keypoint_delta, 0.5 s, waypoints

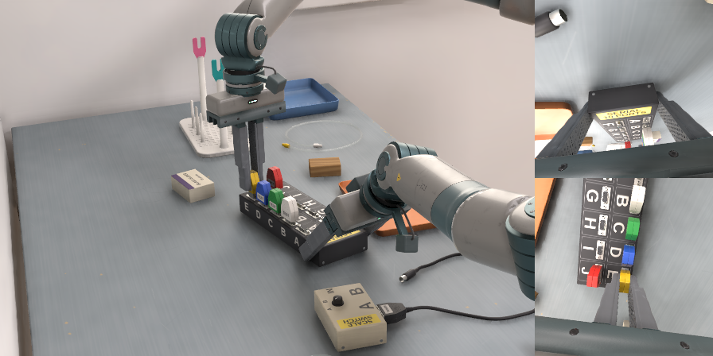R -59 638 1418, 1 100 -3, -85 -1 -52, 14. L 75 683 1265, -36 73 59, -85 0 -52, 96. Camera 1505, -2 41 91, 100 5 0

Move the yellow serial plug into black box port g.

R501497496485501500509501514 L499508501511503504493500495
